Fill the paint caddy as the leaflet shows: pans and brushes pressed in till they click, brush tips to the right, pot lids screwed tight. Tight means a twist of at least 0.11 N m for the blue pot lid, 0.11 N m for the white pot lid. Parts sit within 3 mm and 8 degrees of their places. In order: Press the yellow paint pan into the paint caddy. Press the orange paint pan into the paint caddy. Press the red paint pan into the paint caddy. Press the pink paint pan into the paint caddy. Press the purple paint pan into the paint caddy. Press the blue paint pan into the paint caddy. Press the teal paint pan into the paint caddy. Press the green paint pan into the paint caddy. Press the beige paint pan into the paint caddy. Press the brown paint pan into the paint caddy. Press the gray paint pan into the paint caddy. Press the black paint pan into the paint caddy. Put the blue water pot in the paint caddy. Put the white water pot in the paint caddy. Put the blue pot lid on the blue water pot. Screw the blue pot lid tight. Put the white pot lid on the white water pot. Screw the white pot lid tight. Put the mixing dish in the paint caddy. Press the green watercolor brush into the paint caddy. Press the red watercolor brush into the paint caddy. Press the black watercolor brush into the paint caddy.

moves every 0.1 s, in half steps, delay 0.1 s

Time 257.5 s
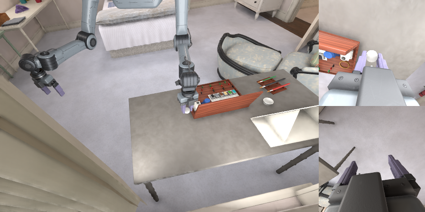C548 R326645413500600500402500522094e371601486 L521664385500600500406500465033e520611475

L512480537500464500500
L516482538500464500500
L521486537500464500500
L525490536500464500500
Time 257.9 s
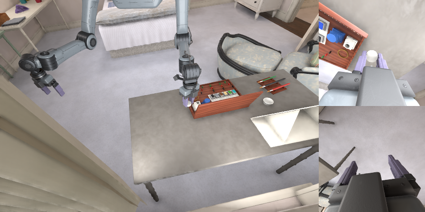C548 R326645413500600500402500522094e371601486 L524660394500600499420500441033e522612483

L529494537502464500500
L533498536502464498500
L536504534500464498500
L538510535500464500500
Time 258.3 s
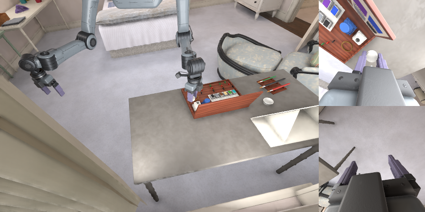C548 R326645413500600500403500522094e371601486 L531659402501600500439500421033e524613490

L540518535500466500500
L540522533500466500500
L533530527500470500500
L524536520500478500500
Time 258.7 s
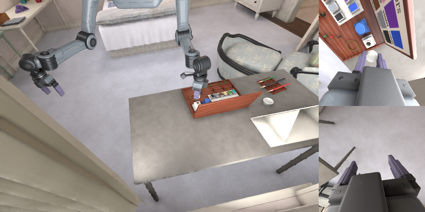C548 R326645413500600500402500522094e371601486 L539663409500600500462500407033e524613497

L512534511500488500500
L503526503
L500514498
hold
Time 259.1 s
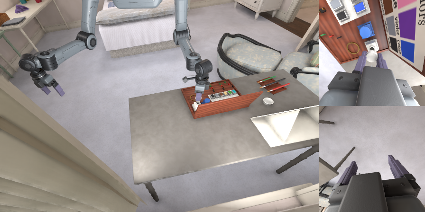C548 R326645413500600500403500522094e371601486 L542670411500600500470500405033e521613498

hold
hold
L500512500
L502526500
L500530500
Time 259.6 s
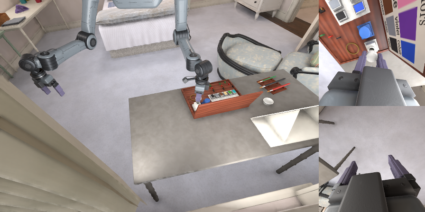C548 R326645413500600500402500522094e371601486 L542671411500600500470500405033e520613498

L500528500
L502522500
L500516500
L500512500
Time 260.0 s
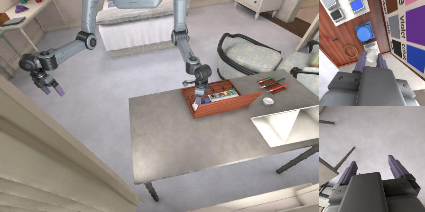C548 R326645413500600500402500522094e371601486 L542677411500600500470500405033e518613497

L500508500
L500504500
hold
hold
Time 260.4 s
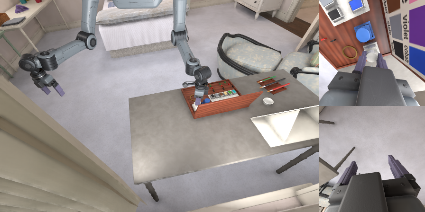C548 R326645413500600500402500522094e371601486 L542679411500600500470500405033e517613496

L500502500
L500504500
L500504500
L500504500500506500500
L500504500500546500500
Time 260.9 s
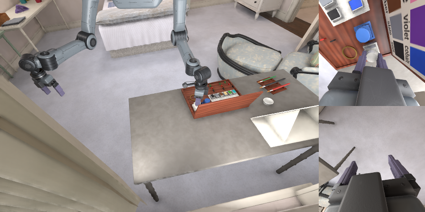C548 R326645413500600500402500522094e371601486 L542679411500600500469500405033e517613496

L500504500500588500500
L500504500500606500500
L500504502500608500500
L502504502500610500500
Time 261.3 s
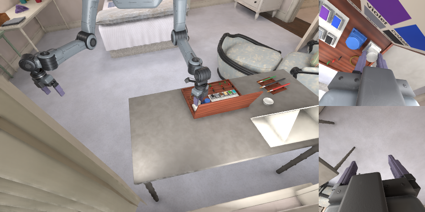C548 R326645413500600500402500522094e371601486 L542679411500600500418500443033e518613497

L502504502500610500500
L502504502502610500500
L500504500502610500500
L500504500500610500500
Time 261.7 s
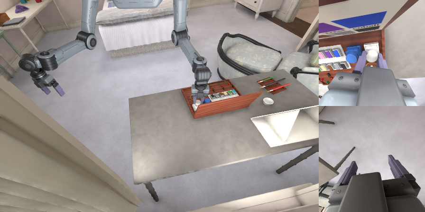C548 R326645413500600500403500522094e371601486 L542679411500600500402500522033e519613497

L502504502500610500500
L502504502500610500500
L502504500500610500500
L502504500500610498500
